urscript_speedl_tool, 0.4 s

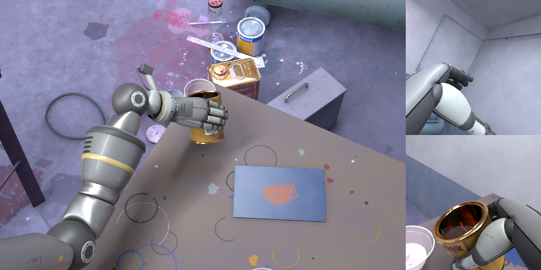R -4 1218 832, 32 88 36, 95 -27 -18, 68, tips 13 0 105, 17 82 106, 3 80 105, -11 78 102, -23 79 90. L -277 667 753, 96 16 -23, -27 35 -90, 81, tips 13 10 103, 18 -89 104, 3 -89 105, -11 -90 102, -24 -88 86. Camera 1323, -1 84 54, 100 1 0

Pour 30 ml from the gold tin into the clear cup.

speedl(in_tool([0.026, -0.007, 0.004, -0.03, -0.13, -0.05]), a=5) # right
rq_move(86) # right
set_thumb([0.000, 0.000, 0.000]) # right
set_index([0.000, 0.000, 0.000]) # right
set_middle([0.000, 0.000, 0.000]) # right
set_ring([0.000, 0.000, 0.000]) # right
set_little([0.000, 0.000, 0.000]) # right
speedl(in_tool([0.000, 0.000, 0.000, 0.00, 0.00, 0.00]), a=5) # left
rq_move(0) # left
set_thumb([0.000, 0.000, 0.000]) # left
set_index([0.000, 0.000, 0.000]) # left
set_middle([0.000, 0.000, 0.000]) # left
set_ring([0.000, 0.000, 0.000]) # left
set_little([0.000, 0.000, 0.000]) # left
